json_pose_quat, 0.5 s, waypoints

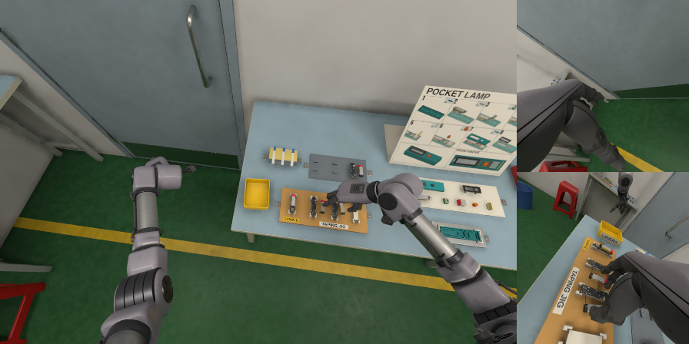R 346 -353 877, -7 -1 -100, 60 80 -5, 55, tips 15 17 124, 26 102 126, 5 74 125, -11 40 66, -27 37 59. L 663 219 833, 3 20 -98, -93 -34 -10, 96, tips 15 12 123, 26 -105 124, 5 -106 125, -16 -106 122, -40 -102 103. Base. Camera 218 -18 1644, 40 -12 -91, -29 -96 0
{"right": {"position": [0.346, -0.353, 0.877], "rotation": [0.033, -0.319, -0.947, 0.017], "gripper": 0.055, "thumb": [0.015, 0.017, 0.124], "index": [0.026, 0.102, 0.126], "middle": [0.005, 0.074, 0.125], "ring": [-0.011, 0.040, 0.066], "little": [-0.027, 0.037, 0.059]}, "left": {"position": [0.663, 0.219, 0.833], "rotation": [0.091, -0.818, 0.566, 0.045], "gripper": 0.096, "thumb": [0.015, 0.012, 0.123], "index": [0.026, -0.105, 0.124], "middle": [0.005, -0.106, 0.125], "ring": [-0.016, -0.106, 0.122], "little": [-0.040, -0.102, 0.103]}, "base": [0.000, 0.000, 0.000]}

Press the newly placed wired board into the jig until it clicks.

{"right": {"position": [0.351, -0.345, 0.866], "rotation": [0.000, -0.214, -0.977, -0.001], "gripper": 0.048, "thumb": [0.015, 0.021, 0.124], "index": [0.026, 0.104, 0.125], "middle": [0.005, 0.064, 0.125], "little": [-0.027, 0.038, 0.058]}, "left": {"rotation": [0.089, -0.816, 0.569, 0.044]}}
